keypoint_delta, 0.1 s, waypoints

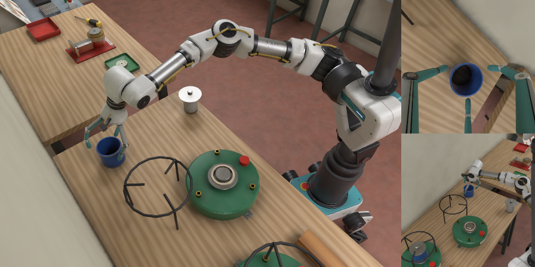R -335 856 639, -33 94 -9, -69 -17 70, 113, tips 0 -64 199, 54 31 200, -54 31 199. Base. Camera 938, -1 78 63, 100 1 0

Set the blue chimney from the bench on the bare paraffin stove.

R501520502493498506506502492t500505500i496498500m505497500 B500501500
